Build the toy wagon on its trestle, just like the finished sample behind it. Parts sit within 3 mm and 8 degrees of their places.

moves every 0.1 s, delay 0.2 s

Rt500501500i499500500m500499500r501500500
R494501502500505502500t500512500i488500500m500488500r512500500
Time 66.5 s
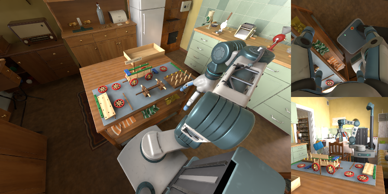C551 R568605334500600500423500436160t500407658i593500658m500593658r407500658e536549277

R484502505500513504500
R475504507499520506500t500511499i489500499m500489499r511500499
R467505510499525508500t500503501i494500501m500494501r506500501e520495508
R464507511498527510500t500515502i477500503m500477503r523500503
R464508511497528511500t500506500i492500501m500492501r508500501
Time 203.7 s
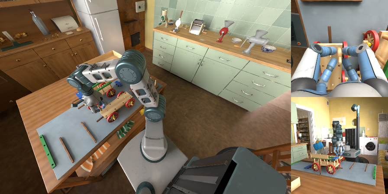C551 R418641344499600503496497600030t500476657i524500657m500525657r476500657e485551329

R500480500
R502462501
R514468508
R528486517
R540497525
R547500529499500499500
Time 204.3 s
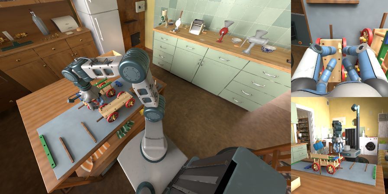C551 R422630346499600503496497600030t500475658i525500657m500525657r476500657e493549329

R549503530
R549506530
R549508530
R549508530
R549509530499500499500
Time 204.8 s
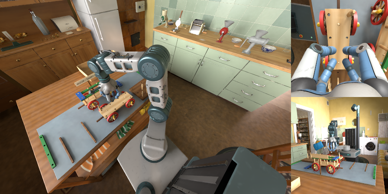C551 R446632361499600502495498600030t500475658i525500657m500525657r476500657e510547329

R548510530
R548511530
R548512530e519503502
R548514529
R546516528500500500500
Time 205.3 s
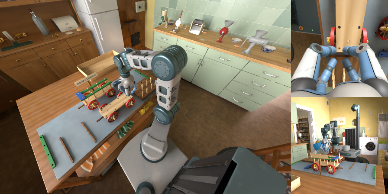C551 R472637377500600501495499600030t500475658i525500657m500525657r476500657e521547329

R537516523
R528514517
R516507509
hold
R500500500
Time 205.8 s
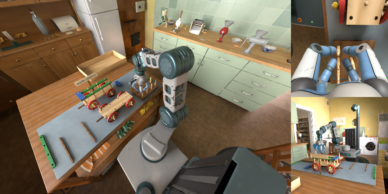C551 R491644388500600500495500600030t500476658i525500657m500525657r476500657e525549332

hold
hold
R499509500499500500500
R499518500
R500521500
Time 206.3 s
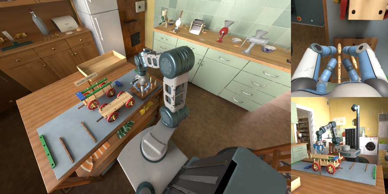C551 R492645389500600501495499600030t500475658i525500657m500525657r476500657e525549333

R500518499
R500515499
R500511500
R500505500
hold
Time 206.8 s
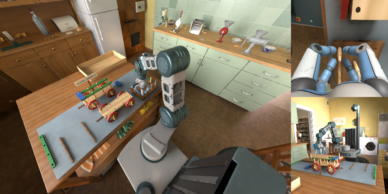C551 R492654388500600500495500600030t500475658i525500657m500525657r476500657e523550337

R500500500
Rt500506500i494500500m500495500r505500500
Rt500512500i488500500m500489500r511500500
Rt500512500i488500500m500488500r511500500
Rt500506500i495500500m500495500r506500500
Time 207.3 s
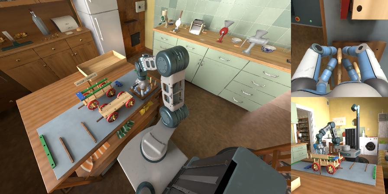C551 R492655388500600500495500600021t500481658i520500658m500521657r480500657e523550337

R500501500t500503500i496500500m500495500r504500500
Rt500504498i494500497m500494497r504500498
Rt500509495i486500493m500487493r512500494
R500500500t500512492i482500489m500482489r517500490
Rt500511494i484500491m500484491r514500492
Rr514500492
Rt500512494i481500489m500481489r517500490
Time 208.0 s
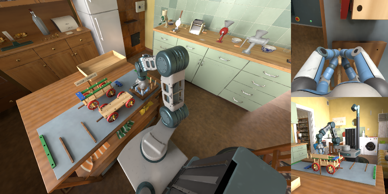C551 R492655388500600500495500600007t500488657i513500657m500514657r487500657e523550337

Rt500513493i481500488m500480488r518500489
hold
hold
R500481500
R499463499
R494456494
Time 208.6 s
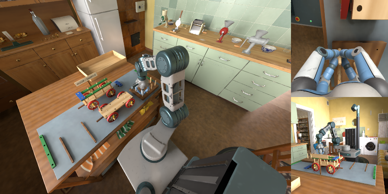C551 R492653388500600500495500600007t500488657i513500657m500514657r487500656e523550335

R487460489
R476463480
R468466471
R461473465
R458481462
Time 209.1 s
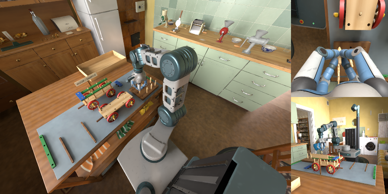C551 R483632380500600500495500600007t500488657i513500657m500514657r487500656e526546326

R456489460
R455494460
R455498460
R455500460
R455503459
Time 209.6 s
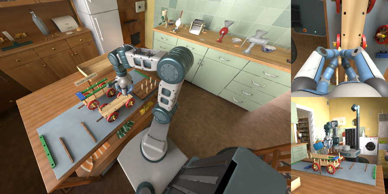C551 R460626360500600500495500600007t500488657i513500657m500514657r487500656e521546324

R455505459499500501500
R455509460
R458512462
R465514468
R474512476e476505501
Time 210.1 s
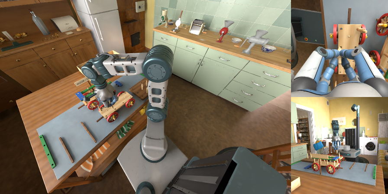C551 R437630339500600500495500600007t500488657i513500657m500514657r487500656e505546326

R486507488e487505500
R496503496
hold
hold
hold
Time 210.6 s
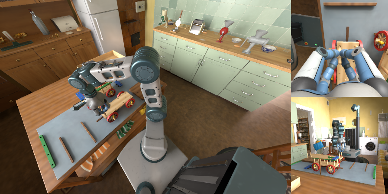C551 R429633332500600500495500600007t500488657i513500657m500514657r487500656e499547326

hold
R500505501
R501509501501500500500
R501510500
R500510500501500500500
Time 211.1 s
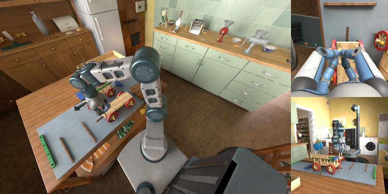C551 R429635333500600500495500600007t500488657i513500657m500514657r487500656e498548326

R500512500
R500513500
R501509500
hold
R500500500
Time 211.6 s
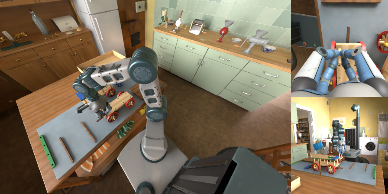C551 R430641333500600501495499600007t500488657i513500657m500514657r487500656e496548326

hold
hold
R500500500t500507497i490500495m500489494r510500495
Rt500499500i500500499m500501500r499500500
Rt500498500i502500500m500502500r498500500
Rt500496500i504500500m500504500r496500500
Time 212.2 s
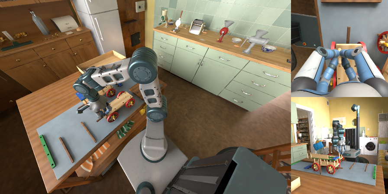C551 R430641333500600501495499600008t500487657i514500657m500515657r486500657e496548326

Rt500489500i510500500m500510500r490500500
Ri510500500r490500500
Ri507500500m500506500r494500500
hold
hold
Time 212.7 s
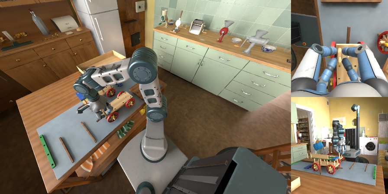C551 R430641333500600501495499600029t500476657i524500657m500524657r476500657e496548326

hold
R500480500
R502462503
R512468515
R523486530
R533497543
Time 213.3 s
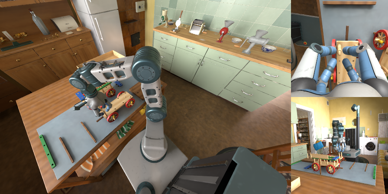C551 R431630335499600501495499600030t500475657i525500657m500525657r476500657e501547326

R539500548
R541503550
R540506551
R540508551
R540508551
